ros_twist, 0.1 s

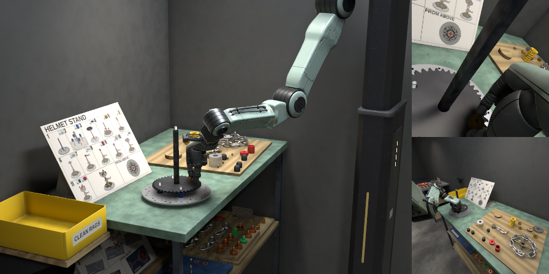R 401 476 66, 8 4 -100, 74 -67 4, 13, tips 19 34 149, 21 78 150, 8 54 76, -13 51 68. Camera -607 2163 763, 48 -84 -27, -87 -49 0

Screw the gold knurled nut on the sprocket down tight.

twist: {linear: {x: 0.005, y: 0.003, z: 0.002}, angular: {x: 0.02, y: -0.02, z: 1.49}}
gripper: {position: 0.013}
thumb: {thumb_x: 0.000, thumb_y: 0.000, thumb_z: 0.000}
index: {index_x: 0.000, index_y: 0.000, index_z: 0.000}
middle: {middle_x: 0.000, middle_y: 0.000, middle_z: 0.000}
ring: {ring_x: 0.000, ring_y: 0.000, ring_z: 0.000}
